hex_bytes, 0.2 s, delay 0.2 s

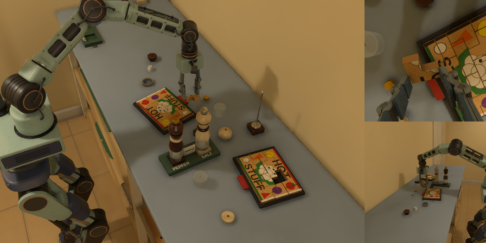R 34 1042 1188, 3 100 -6, -90 0 -44, 51. Base. Camera 1135, 0 72 70, 100 0 0

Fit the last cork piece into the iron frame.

800800800800800800AAF800762800
